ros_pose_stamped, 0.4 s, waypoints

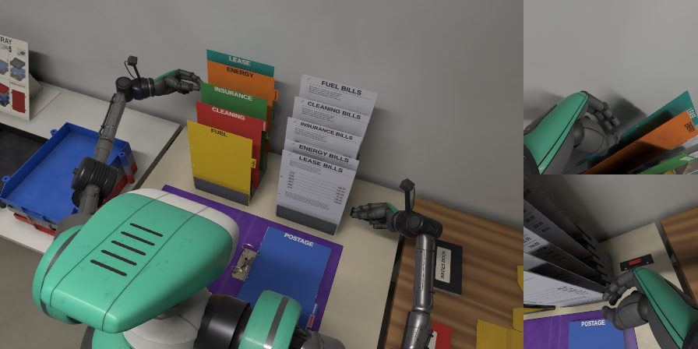R 540 -307 177, -8 85 -52, 83 -23 -51, 6, tips 15 36 124, 23 57 125, 6 58 125, -10 40 66, -21 39 59. L 733 279 311, 4 -100 -9, -100 -4 8, 7, tips 15 -36 124, 24 -58 125, 6 -58 126, -10 -41 66, -22 -39 59. Base. Camera -153 -251 1137, 59 20 -78, 35 -94 2
right_pose: {position: {x: 0.5401, y: -0.3071, z: 0.1769}, orientation: {x: -0.757, y: -0.430, z: -0.200, w: 0.449}}
right_gripper: {position: 0.0065}
right_thumb: {thumb_x: 0.0150, thumb_y: 0.0361, thumb_z: 0.1239}
right_index: {index_x: 0.0234, index_y: 0.0575, index_z: 0.1249}
right_middle: {middle_x: 0.0061, middle_y: 0.0576, middle_z: 0.1249}
right_ring: {ring_x: -0.0097, ring_y: 0.0402, ring_z: 0.0658}
right_little: {little_x: -0.0213, little_y: 0.0390, little_z: 0.0593}
left_pose: {position: {x: 0.7327, y: 0.2786, z: 0.3111}, orientation: {x: 0.552, y: -0.490, z: 0.467, w: 0.487}}
left_gripper: {position: 0.0068}
left_thumb: {thumb_x: 0.0155, thumb_y: -0.0361, thumb_z: 0.1243}
left_index: {index_x: 0.0237, index_y: -0.0576, index_z: 0.1254}
left_middle: {middle_x: 0.0059, middle_y: -0.0582, middle_z: 0.1256}
left_ring: {ring_x: -0.0098, ring_y: -0.0406, ring_z: 0.0663}
left_little: {little_x: -0.0215, little_y: -0.0390, little_z: 0.0594}
base: {forward: 0.0000, left: 0.0000, turn_left: 0.000}

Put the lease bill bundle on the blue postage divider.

right_pose: {position: {x: 0.5647, y: -0.3015, z: 0.2007}, orientation: {x: -0.693, y: -0.499, z: -0.402, w: 0.329}}
right_gripper: {position: 0.0071}
right_thumb: {thumb_x: 0.0150, thumb_y: 0.0364, thumb_z: 0.1240}
right_index: {index_x: 0.0235, index_y: 0.0575, index_z: 0.1249}
right_middle: {middle_x: 0.0061, middle_y: 0.0570, middle_z: 0.1249}
right_ring: {ring_x: -0.0098, ring_y: 0.0401, ring_z: 0.0655}
right_little: {little_x: -0.0210, little_y: 0.0389, little_z: 0.0587}
left_pose: {position: {x: 0.7329, y: 0.2787, z: 0.3110}, orientation: {x: 0.552, y: -0.490, z: 0.467, w: 0.487}}
left_gripper: {position: 0.0067}
left_thumb: {thumb_x: 0.0155, thumb_y: -0.0365, thumb_z: 0.1243}
left_index: {index_x: 0.0232, index_y: -0.0576, index_z: 0.1254}
left_middle: {middle_x: 0.0059, middle_y: -0.0581, middle_z: 0.1256}
left_little: {little_x: -0.0213, little_y: -0.0389, little_z: 0.0590}
base: {forward: 0.0001, left: 0.0000, turn_left: 0.000}
